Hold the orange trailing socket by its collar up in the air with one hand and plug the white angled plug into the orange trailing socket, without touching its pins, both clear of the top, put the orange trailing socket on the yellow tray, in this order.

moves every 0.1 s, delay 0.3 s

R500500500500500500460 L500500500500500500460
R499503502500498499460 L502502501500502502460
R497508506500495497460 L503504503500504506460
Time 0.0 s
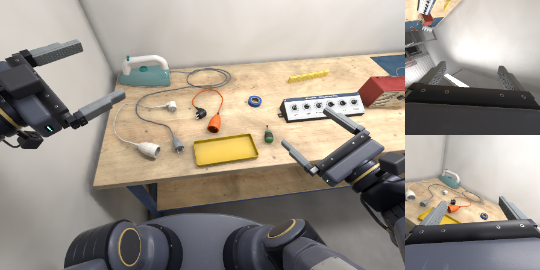C556 R559586318451508587578459547110e538536228 L455550321566507575431465564110e438550202

R494514511501492495500 L505508505499507510500
R492519514501489494471 L508511507499509513500
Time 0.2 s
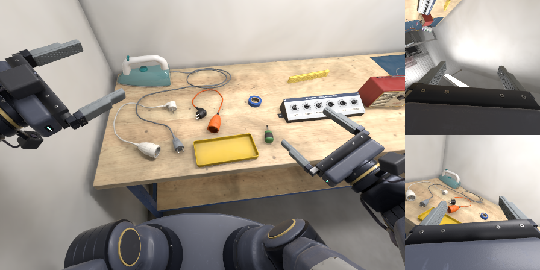C556 R559586318451508587578459548110e538536228 L455550321566507575432464564110e438550202

R491522516501487493500 L509513508499511514460
R490523516501486492500 L508514509499511515471
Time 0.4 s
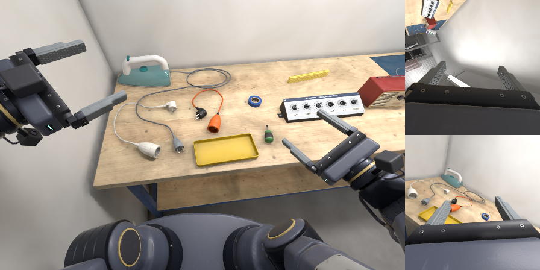C555 R558588320447509584574456551087e542535230 L456551322568511572436461566106e437549204

R489522516502487492500 L507515510499511515500
R488521515502488492500 L507515510499511515500
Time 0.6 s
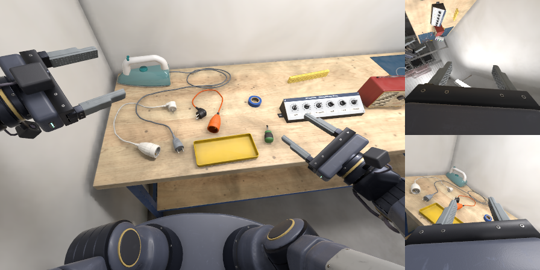C556 R556593323441511580567453557066e550533233 L458554323572518567445456571077e435547207

R489521515502488492500 L507516511499511515500
R489521515502488491500 L506517512499511515500
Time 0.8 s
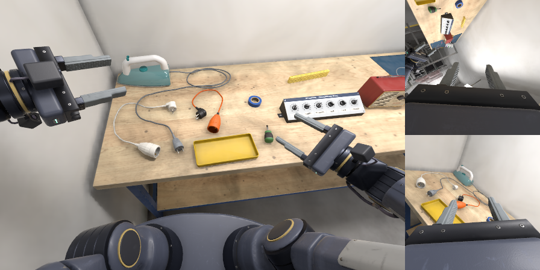C556 R554598326433514573558448563066e560532239 L459557325575527561457451575056e432544212

R489521516502487491500 L506517512499511515500
R489520515503488491500 L506517513499511515500
